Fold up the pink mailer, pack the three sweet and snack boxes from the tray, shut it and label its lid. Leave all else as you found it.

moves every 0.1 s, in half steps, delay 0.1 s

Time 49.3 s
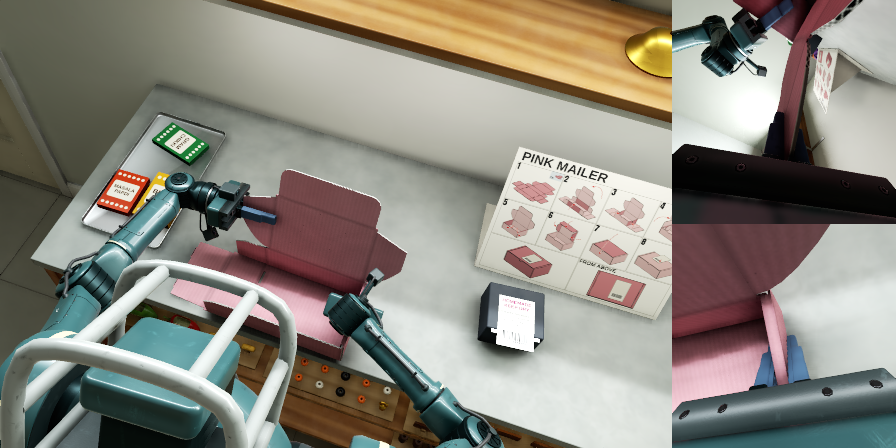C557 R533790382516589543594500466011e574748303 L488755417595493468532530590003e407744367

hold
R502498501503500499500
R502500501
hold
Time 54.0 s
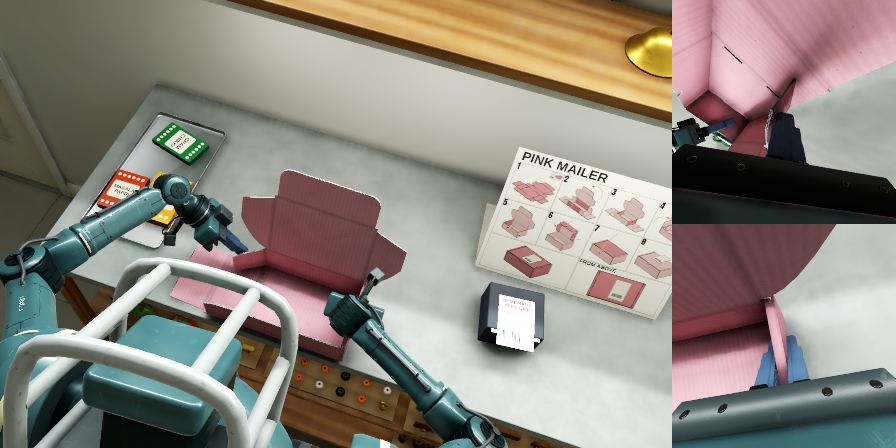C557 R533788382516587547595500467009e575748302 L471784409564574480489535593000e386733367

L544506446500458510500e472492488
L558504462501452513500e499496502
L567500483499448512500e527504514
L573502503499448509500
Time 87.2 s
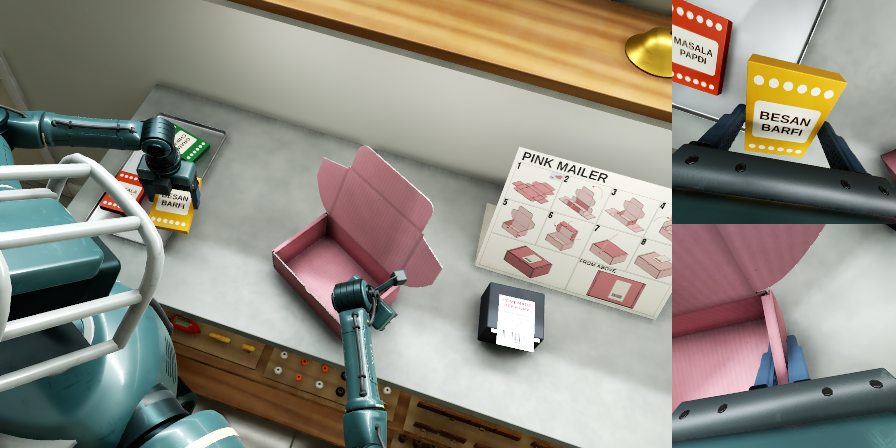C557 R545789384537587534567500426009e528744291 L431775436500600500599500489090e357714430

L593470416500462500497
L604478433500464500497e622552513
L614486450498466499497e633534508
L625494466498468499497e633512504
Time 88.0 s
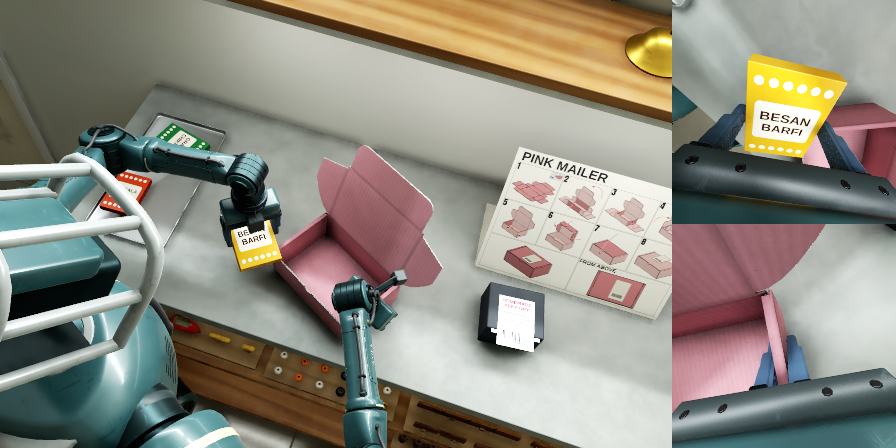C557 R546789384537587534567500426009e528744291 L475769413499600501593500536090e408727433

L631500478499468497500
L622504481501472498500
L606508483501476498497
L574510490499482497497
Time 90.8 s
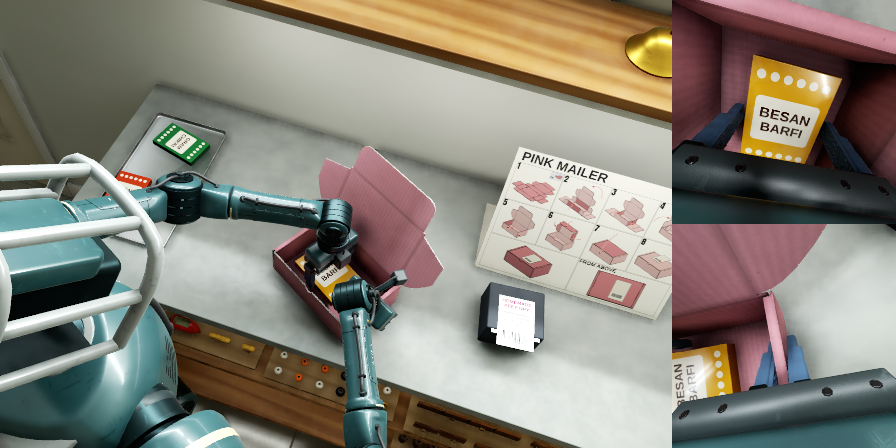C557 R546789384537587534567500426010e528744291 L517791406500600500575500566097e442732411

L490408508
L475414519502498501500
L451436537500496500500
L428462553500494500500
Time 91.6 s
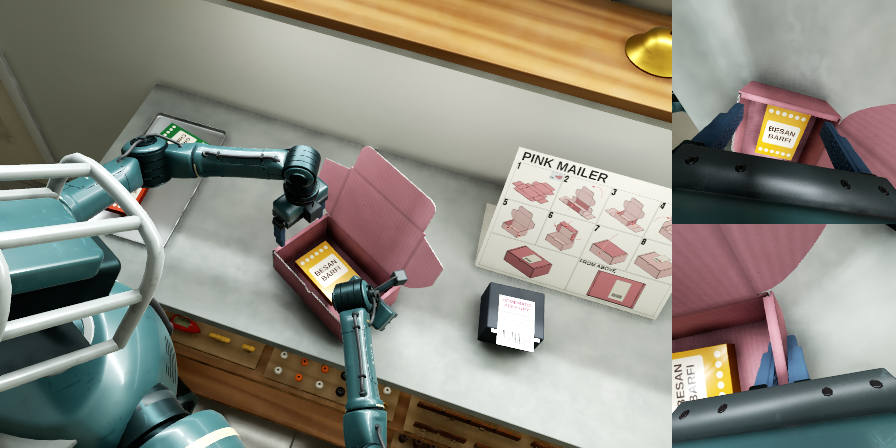C557 R546789384537587534567500426010e528744291 L497768420500600500571500570097e423726428

L403500575499492502500
L404502577499492502500
L406504581499492502500
L414508584500494500500e418478514
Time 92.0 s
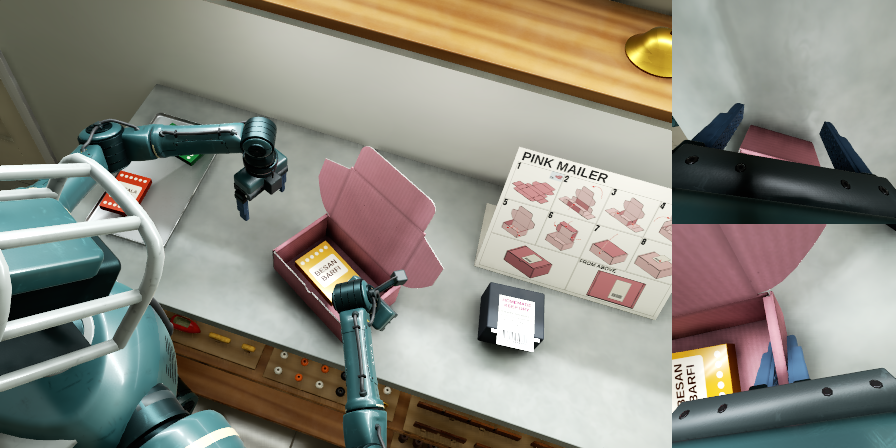C557 R546789384537587534567500426010e528744291 L476769437500600500567500575097e402725435

L418512589500494500500
L418514592500494500500
L418516592500494500500
L418516592
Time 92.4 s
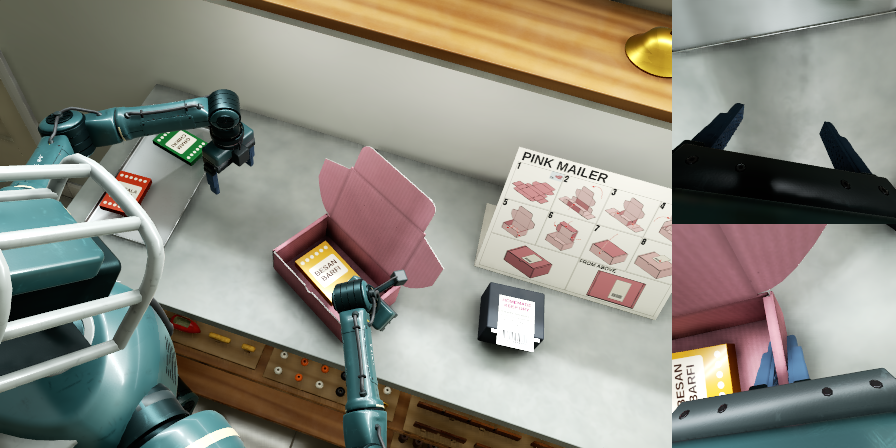C557 R546789384537587534567500426010e528744291 L461770453500600500563500577097e386721437

L419514590500496500500
L418514592500494500500
L418516592502494501500
L421516591502494501500
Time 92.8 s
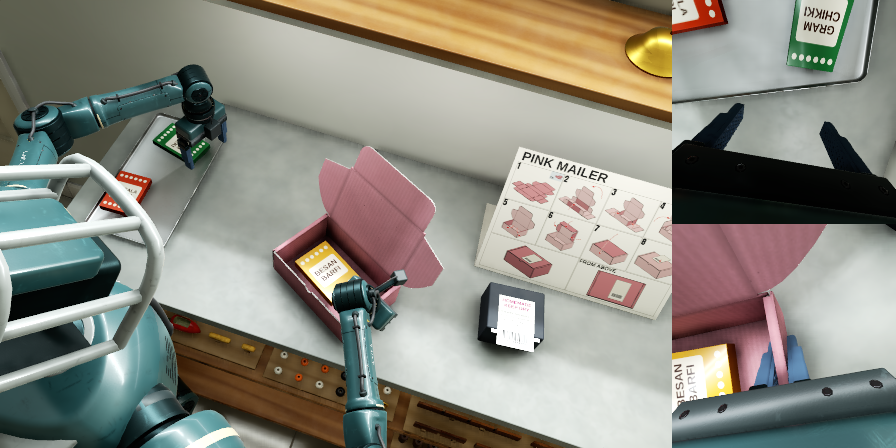C557 R546789384537587534567500426010e528744291 L441774475501600499560500580097e377719436

L427520583
L439526568500496500500
L458536547
L479544527502498501500
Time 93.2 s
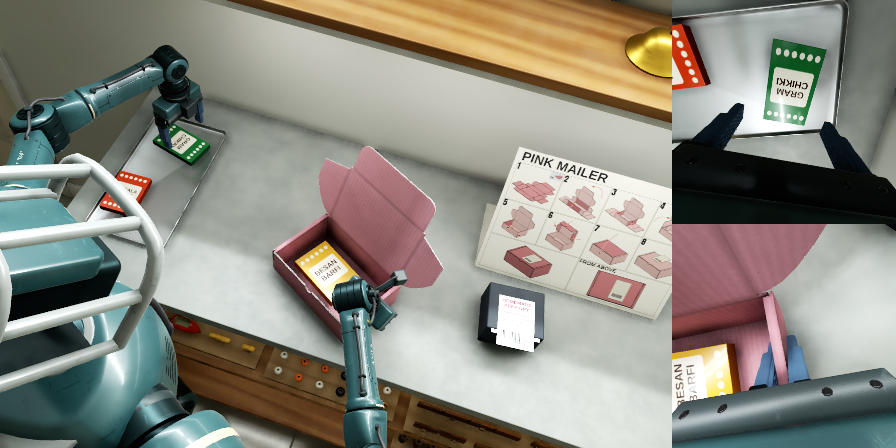C557 R546789384537587534567500426010e528744291 L426779492500600499557500582097e376718436

L492540512
L498528503
L500514500
hold
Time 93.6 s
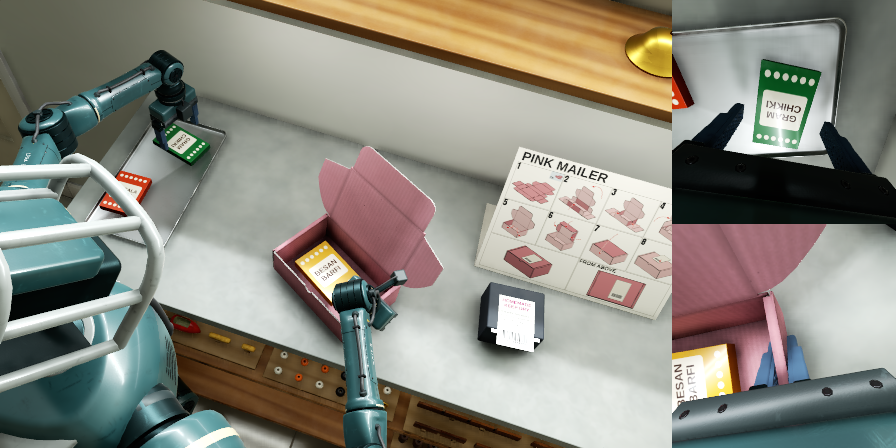C557 R546789384537587534567500426010e528744291 L423786496500600500557500582097e379721436

hold
hold
L501502498500500500488
L501506498500498500500
L501512498
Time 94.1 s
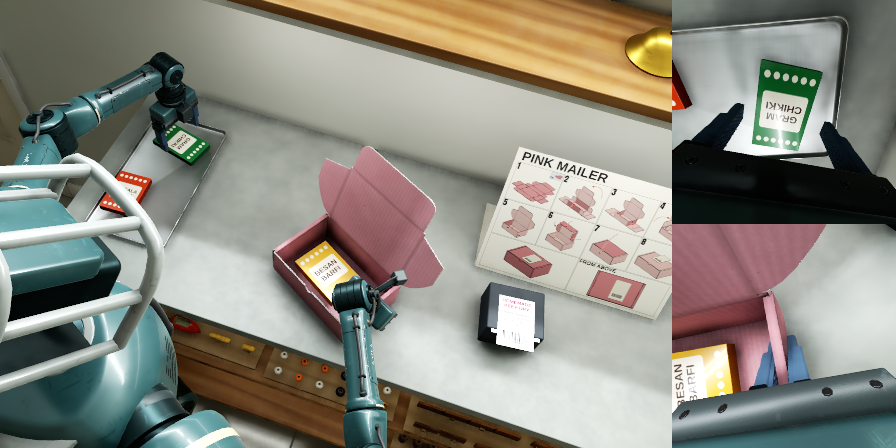C557 R546789384537587534567500426010e528744291 L423787496500600500557500582097e379721436

L500516500500498500500
L498516499500498500500
L499516497500496500500
L499520497
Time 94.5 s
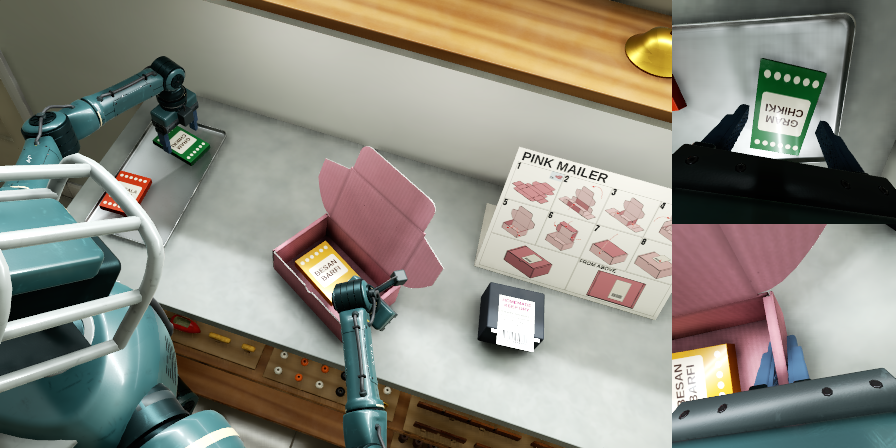C557 R546789384537587534567500426010e528744291 L423790496500600500556500583085e380722435

L500522500
L500520500
L500514500
L500508500
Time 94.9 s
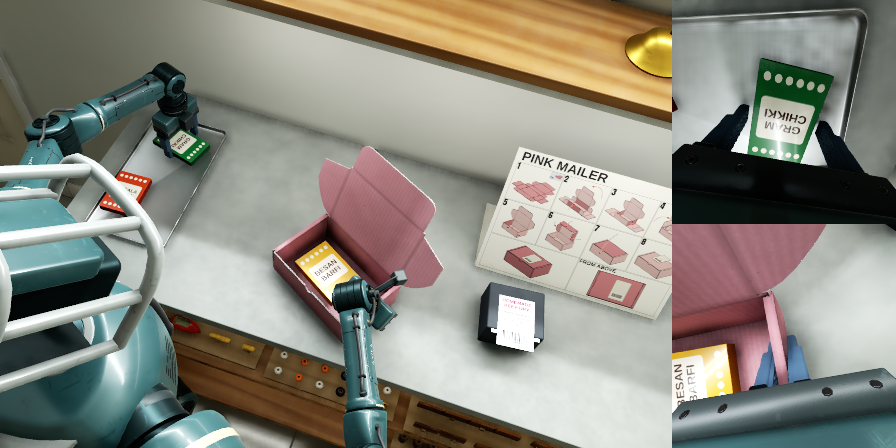C557 R546789384537587534567500426010e528744291 L423794495500600500554500584085e381724435

L500502500
hold
hold
L500500500500500500496
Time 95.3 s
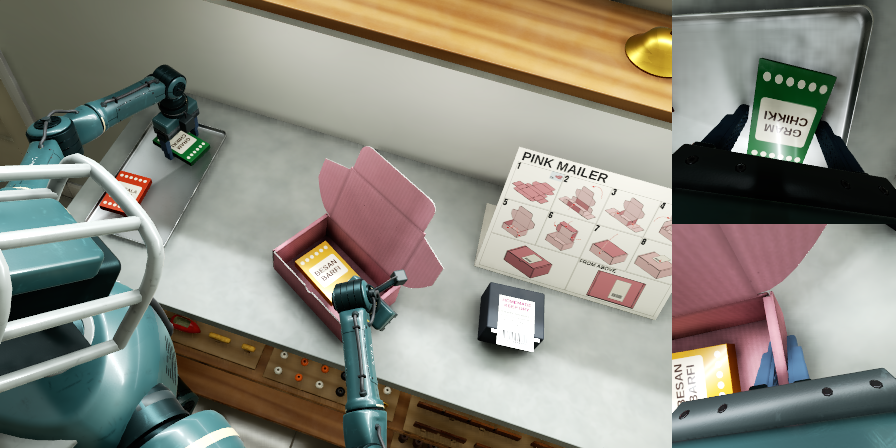C557 R546789384537587534567500426010e528744291 L423795495500600500554500584085e381724435

hold
L500500500500500500496
hold
L500498500500500500496
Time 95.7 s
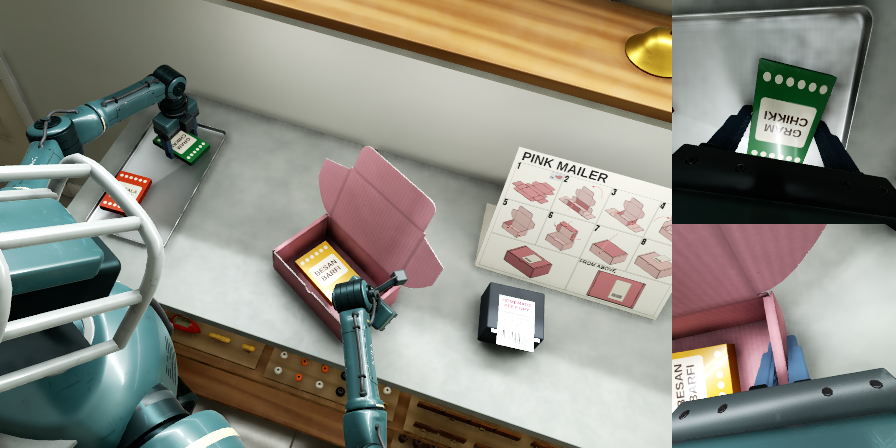C557 R546789384537587534567500426010e528744291 L423795495500600500554500584078e381724435

hold
L500500500500500500496
hold
L500500500500500500496
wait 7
L500496500
L500490500
L501474498
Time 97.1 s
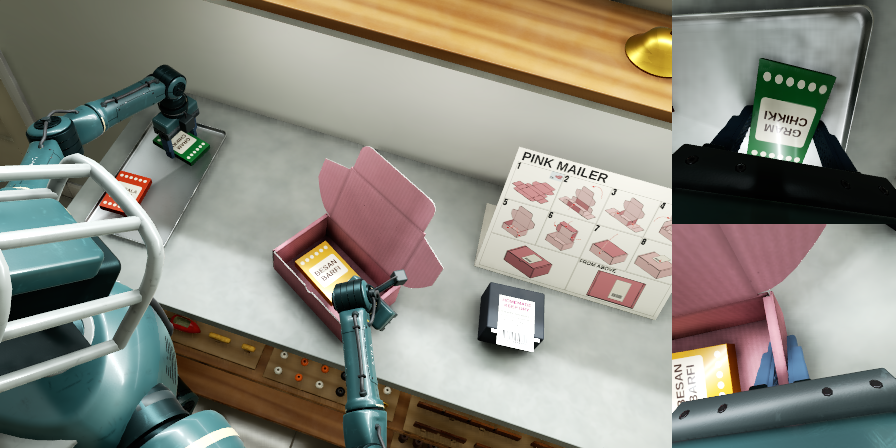C557 R546789384537587534567500426009e528744291 L423795495500600500554500584074e381724435

L505454493e482476505
L518440481
L535440459500502500500
L554450438500504500500
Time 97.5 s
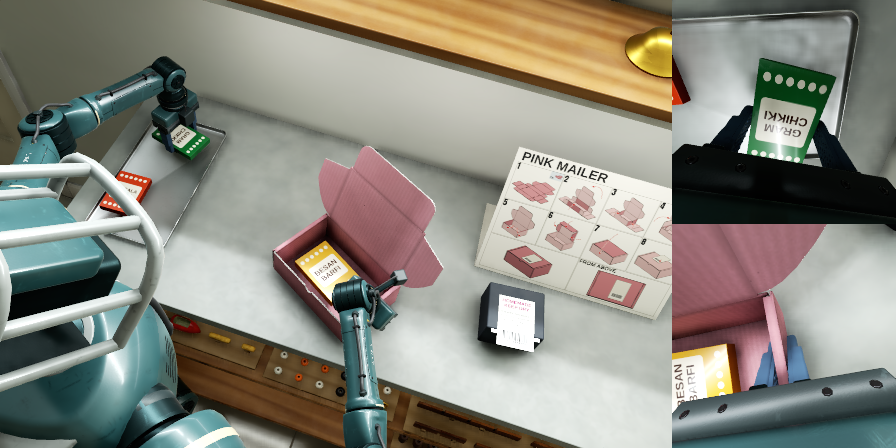C557 R546789384537587534567500426009e528744291 L424787494500600500554500584074e378720436

L568464421498506499500
L579474409498506499500
L583478407500506500500
L583478407500506500500
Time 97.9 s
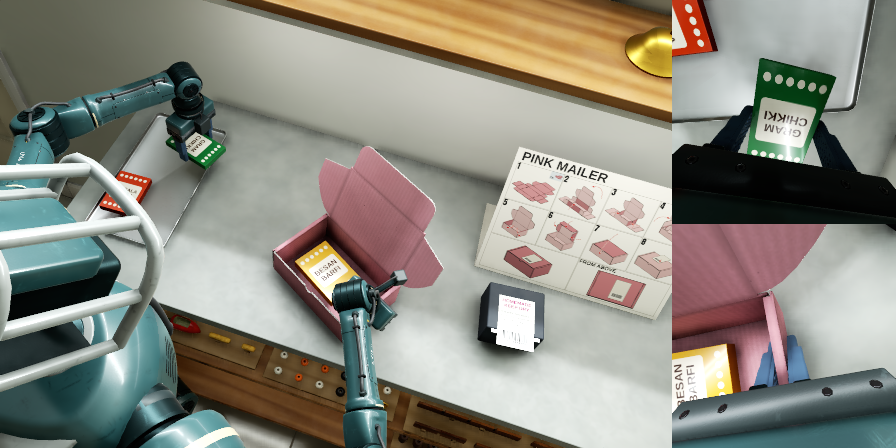C557 R546789384537587534567500426009e528744291 L438778478500600500557500582074e376720436

L584476405498506499500
L584476405498506499500e545508504
L582476408500506500500
R500498500 L584478409500506500500
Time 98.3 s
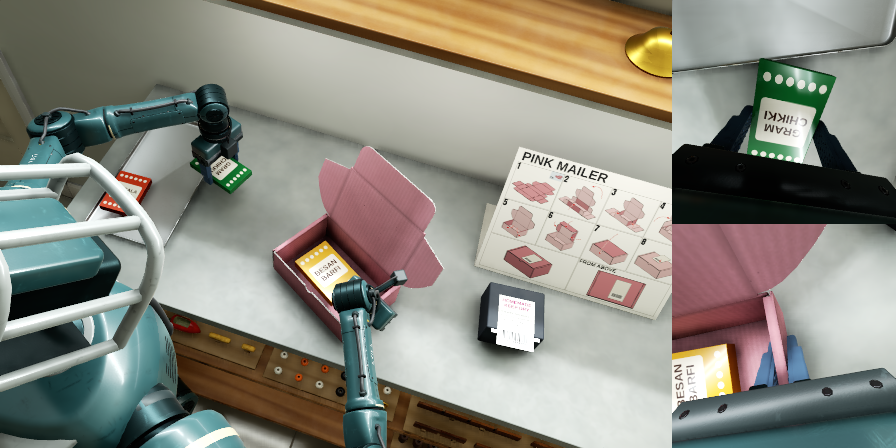C557 R546789384537587534567500426009e528744291 L456774458500600500561500579074e384722436

L585480410500508500500
L588486413500508500500
L592490418498508499500
L597496421498508499500
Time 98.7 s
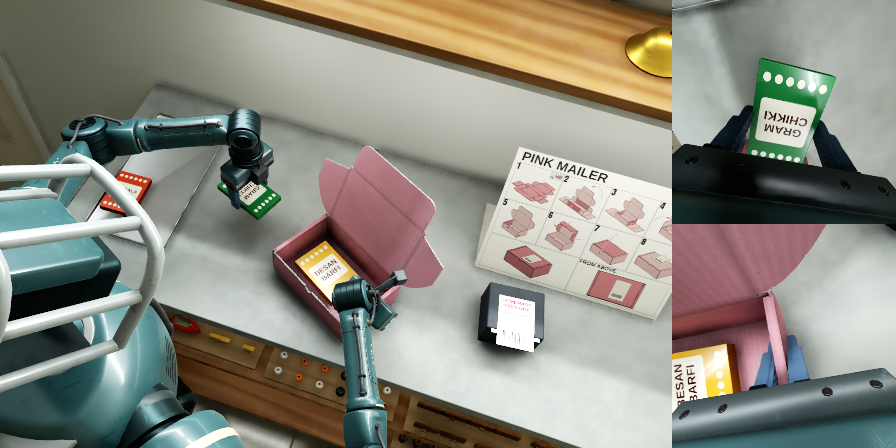C557 R546789384537587534567500426009e528744291 L474769439500600501565499576074e399725435

L601498423500510500500
L602500424500510500500
L601500426500510500500
L597502428501510498500
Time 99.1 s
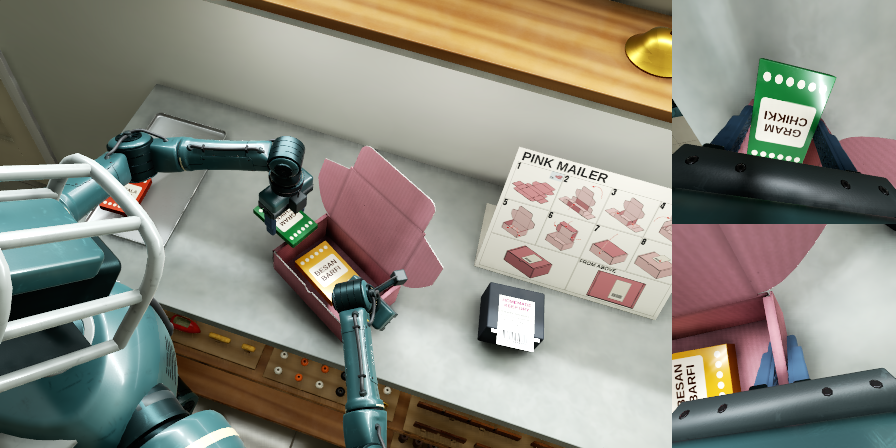C557 R546789384537587534567500426009e528744291 L495769422500600500570500572074e421727429

L587504436501510498500
L571508449501508498500
L548510465
L524508482498502499500
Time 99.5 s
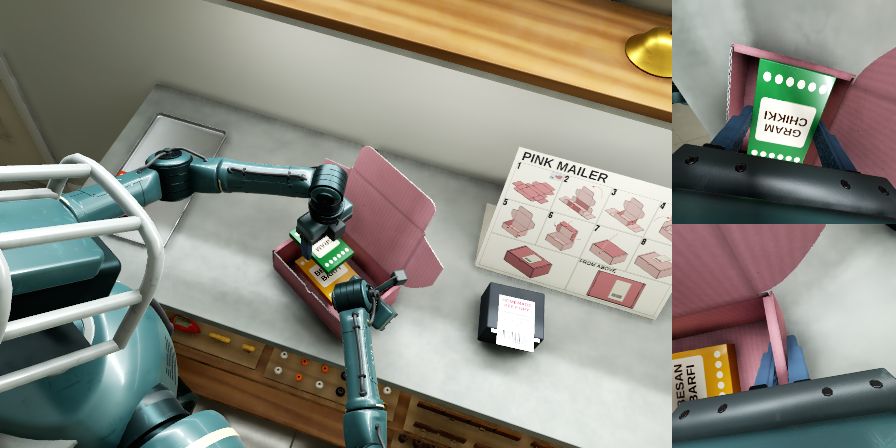C557 R546789384537587534567500426009e528744291 L513770408500600500575500567074e440725418

L509502494
hold
hold
L500500500
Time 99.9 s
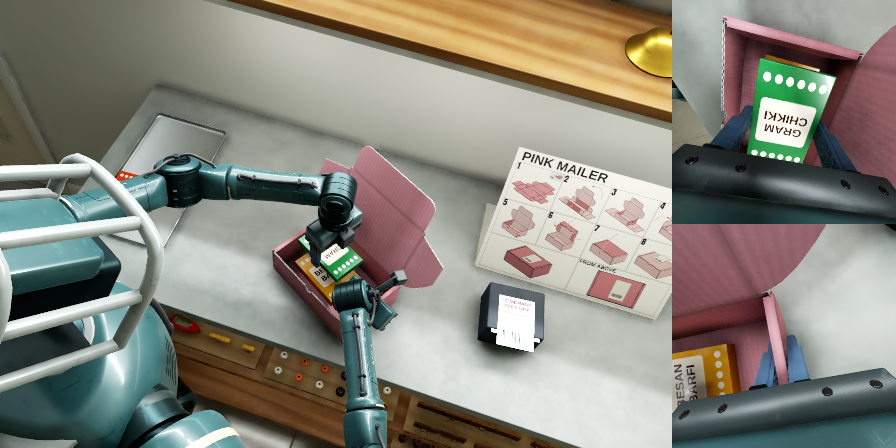C557 R546789384537587534567500426009e528744291 L517771406500600500575500566074e443725415

L500508500
L500524500e497502501
L500544500
L500564500
